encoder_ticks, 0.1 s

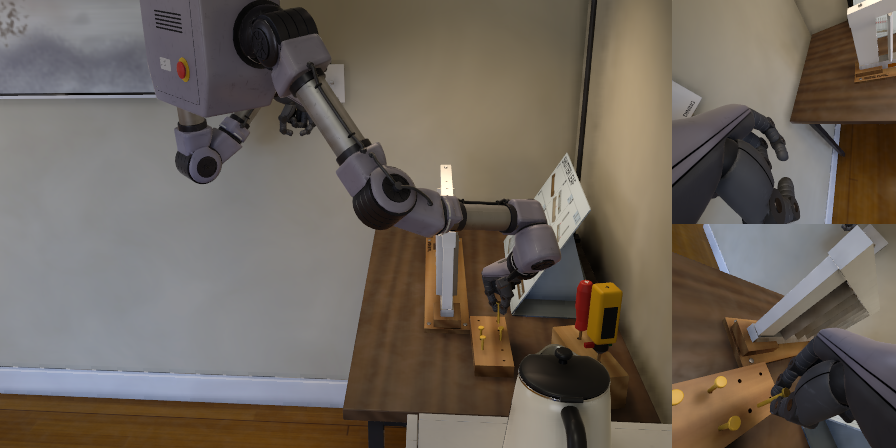R joints 4 40 69 85 -77 -110, 391 -457 80, 19 6 -98, 12 99 9, 0, tips 15 38 125, 21 52 126, 5 44 68, -12 41 60, -27 39 54. L joints -3 2 139 0 -106 0, 370 286 306, -12 5 -99, -99 0 12, 9, tips 15 -29 108, 22 -63 109, 5 -43 74, -11 -40 66, -27 -37 60. Torso joints 673. Base. Camera -700 -1418 853, 53 76 -37, 81 -59 -3
2099,2500,2830,3014,1167,801,0,15,38,125,21,52,126,5,44,68,-12,41,60,-27,39,54,2017,2075,3625,2045,842,2042,9,15,-29,108,22,-63,109,5,-43,74,-11,-40,66,-27,-37,60,673,0,0,2048

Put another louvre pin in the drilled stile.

2104,2493,2901,2992,1134,870,0,17,43,123,21,47,124,5,44,67,-12,41,60,-27,39,54,2017,2076,3625,2045,842,2043,9,15,-29,108,22,-63,109,5,-43,73,-11,-40,65,-27,-37,59,673,0,0,2048
